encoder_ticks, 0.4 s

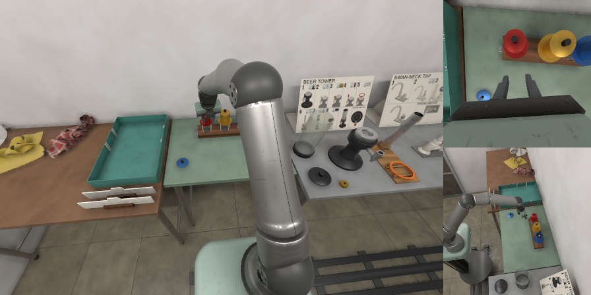R joints -11 37 4 86 -5 42 8, 661 148 170, 26 4 -97, 16 -99 0, 35. Torso joints 517. Base. Camera 10 143 725, 64 -6 -76, -9 -100 0
1920,2466,2091,3029,1990,2528,2137,35,517,0,0,2048

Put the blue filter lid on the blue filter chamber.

1838,2450,2095,3148,1964,2425,2180,35,517,0,0,2048
